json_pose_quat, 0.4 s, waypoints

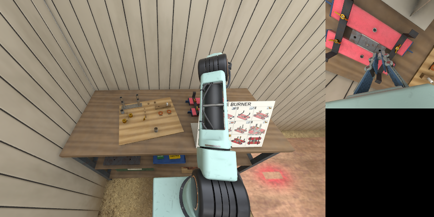R 642 -213 99, 0 0 -100, -69 73 0, 12. Base. Head -2 48. Camera -2 132 728, 66 -2 -75, -3 -100 0
{"arm": {"position": [0.642, -0.213, 0.099], "rotation": [0.002, -0.370, 0.929, -0.002], "gripper": 0.012}, "base": [0.000, 0.000, 0.000], "head": [-0.033, 0.845]}

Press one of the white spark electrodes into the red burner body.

{"arm": {"position": [0.642, -0.213, 0.090], "rotation": [0.003, -0.378, 0.926, -0.002], "gripper": 0.000}}
